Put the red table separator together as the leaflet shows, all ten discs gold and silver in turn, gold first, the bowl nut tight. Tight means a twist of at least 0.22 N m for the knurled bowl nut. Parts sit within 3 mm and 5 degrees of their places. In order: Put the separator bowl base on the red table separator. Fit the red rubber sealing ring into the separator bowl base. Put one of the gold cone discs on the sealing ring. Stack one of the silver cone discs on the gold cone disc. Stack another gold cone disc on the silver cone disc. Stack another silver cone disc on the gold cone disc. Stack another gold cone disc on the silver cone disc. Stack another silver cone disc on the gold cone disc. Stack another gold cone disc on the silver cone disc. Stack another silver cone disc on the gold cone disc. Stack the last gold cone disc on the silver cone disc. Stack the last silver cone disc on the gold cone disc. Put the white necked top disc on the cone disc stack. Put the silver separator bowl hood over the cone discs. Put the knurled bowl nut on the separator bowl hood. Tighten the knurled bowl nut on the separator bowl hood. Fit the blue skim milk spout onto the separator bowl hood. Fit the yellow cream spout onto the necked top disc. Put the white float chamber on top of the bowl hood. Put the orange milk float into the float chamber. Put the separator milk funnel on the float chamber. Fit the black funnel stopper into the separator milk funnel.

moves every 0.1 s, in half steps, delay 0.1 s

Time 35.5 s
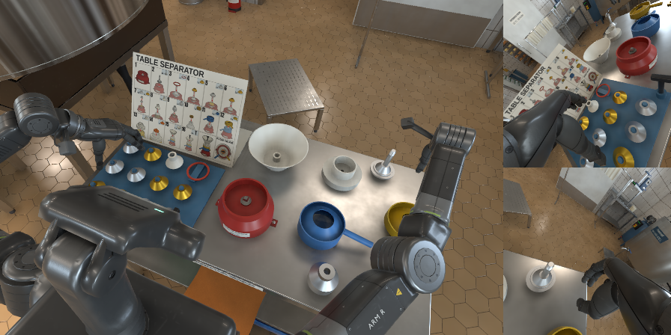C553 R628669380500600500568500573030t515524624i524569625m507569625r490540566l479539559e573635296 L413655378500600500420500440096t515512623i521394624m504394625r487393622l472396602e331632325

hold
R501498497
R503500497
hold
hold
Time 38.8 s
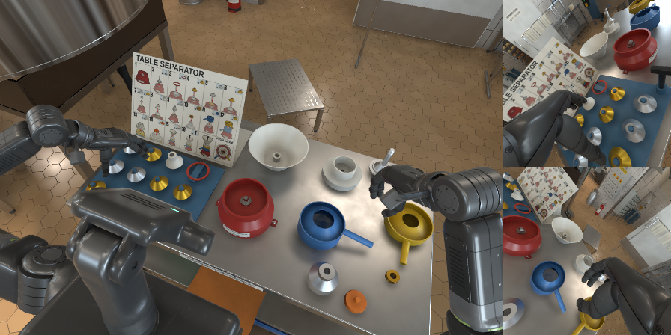C553 R573641331500600499488501599030t515524624i524569625m507569625r490540566l479539559e590645255 L413665378499600499420499440096t515512623i521394624m504394625r487393622l472396602e331636324

R499538498e508556523 L499538498499502498500e502518490
R499536498e507552521 L499536498e502516488
R498534496e507550521 L499534498500500500500e504518490
R498532496e508550523 L499532498e505520487
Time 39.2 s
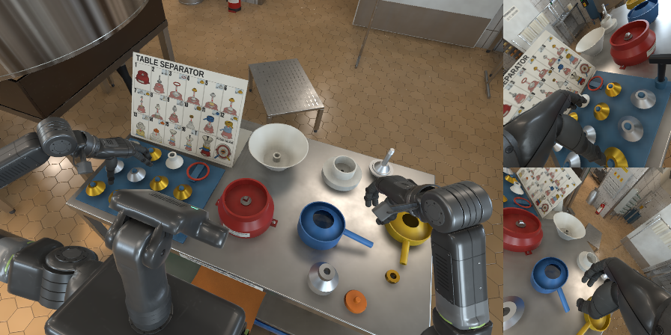C553 R573650331500600500488500599030t515524624i524569625m507569625r490540566l479539559e592658259 L414674378500600499419499441096t515512623i521394624m504394625r487393622l472396602e331640322

R498528494e508550529 L498530496e505524487
R497516493e509546535 L498518494502500499500e505530487
R497500493502500499500e505526528 L498502494e502520488
R498494494 L498496494
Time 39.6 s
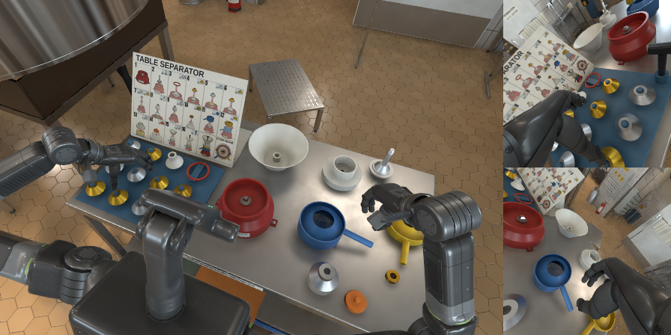C553 R573655331500600500488500599030t515524624i524569625m507569625r490540566l479539559e594669265 L413679378500600500420499440096t515512623i521394624m504394625r487393622l472396602e332645319

hold
hold
L500502500
R501502502
